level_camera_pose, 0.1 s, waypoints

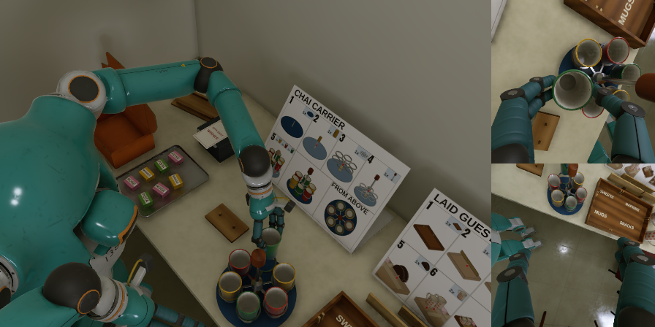R -136 785 317, 36 91 22, 85 -22 -48, 126, tips 0 -75 146, 12 74 147, -12 74 147. L 72 1015 614, 18 94 -30, -48 -18 -86, 49, tips 0 33 145, 12 -33 147, -12 -33 147. Base. Camera 1894, 1 76 65, 100 -1 0
R466696329536591522585478452126t500500500i500500500m500500500 L518754403518594470452482414049t500500500i500500500m500500500 B500500500

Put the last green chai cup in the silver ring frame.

L516755400518594470452481414034t500489498i500508498m500509499
